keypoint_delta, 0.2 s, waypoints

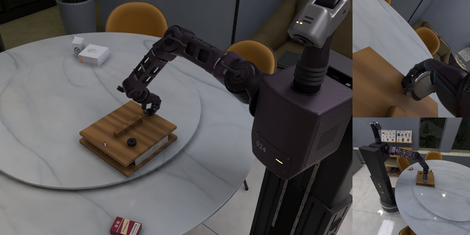R -91 934 1179, 0 100 0, 65 0 76, 26, tips 13 20 104, 21 59 106, 4 58 105, -9 36 47, -18 35 43. Base. Camera 1020, 1 63 77, 100 -2 0

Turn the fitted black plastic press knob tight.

R498500499506500513491500487t505532487i497481493m500486494r500500500l501499500 B500500500
